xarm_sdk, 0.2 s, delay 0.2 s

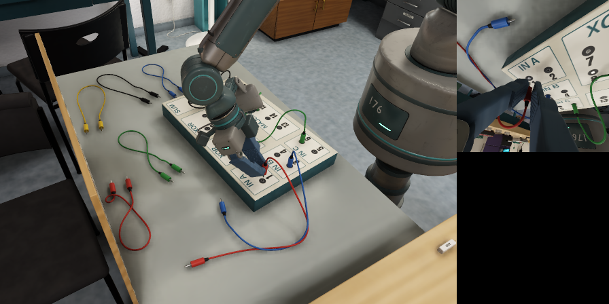R 546 57 841, -45 25 -86, -59 -81 7, 10. Base. Camera 822 519 1402, -28 -66 -70, -93 37 3
arm.set_servo_cartesian([545.9, 56.6, 841.3, 175.0, 30.4, -38.6])
arm.set_gripper_position(91)
base.move(0.0, 0.0, 0.0)

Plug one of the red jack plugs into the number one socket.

arm.set_servo_cartesian([545.5, 56.7, 839.5, 175.0, 30.3, -38.7])
arm.set_gripper_position(4)
base.move(0.1, 0.1, 0.0)
